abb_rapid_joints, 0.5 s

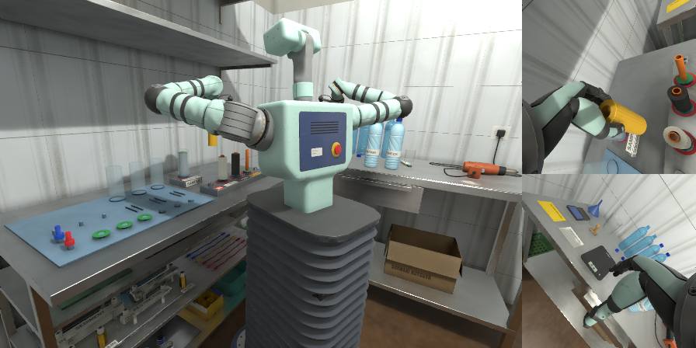R joints 110 139 -80 135 -140 118 -145, 270 -506 313, 0 -1 -100, 50 -87 1, 81, tips 13 -10 103, 18 89 104, 3 90 105. L joints 97 51 -61 100 102 -96 82, 538 63 293, 0 0 -100, -95 31 0, 32, tips 13 -17 104, 20 -61 105, 4 -61 105. Torso joints 253. Base. Camera -540 632 393, 75 -61 -26, -62 -78 3
T_ROB_R: MoveAbsJ [109.5,139.0,-80.1,135.3,-139.9,118.5,-145.2], vmax, fine, tool0;
T_ROB_R: g_MoveTo 80.6;
T_ROB_R: Set_thumb [12.6,-10.4,103.3];
T_ROB_R: Set_index [17.8,89.0,104.3];
T_ROB_R: Set_middle [3.4,89.6,105.3];
T_ROB_L: MoveAbsJ [96.9,51.2,-61.3,100.1,101.7,-95.7,82.0], vmax, fine, tool0;
T_ROB_L: g_MoveTo 32.0;
T_ROB_L: Set_thumb [12.7,-16.5,104.1];
T_ROB_L: Set_index [19.6,-61.4,105.1];
T_ROB_L: Set_middle [4.4,-60.9,105.4];
Set_torso [253.1];
Set_base [0.0,0.0,0.0];

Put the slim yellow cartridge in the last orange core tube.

T_ROB_R: MoveAbsJ [109.6,139.1,-80.0,135.4,-139.9,118.5,-145.2], vmax, fine, tool0;
T_ROB_L: MoveAbsJ [103.8,30.8,-62.5,81.8,99.1,-93.4,77.0], vmax, fine, tool0;
T_ROB_L: g_MoveTo 17.4;
T_ROB_L: Set_thumb [14.6,-42.7,96.3];
T_ROB_L: Set_index [18.7,-49.1,102.1];
T_ROB_L: Set_middle [4.5,-46.9,100.9];
Set_base [0.0,0.1,0.0];
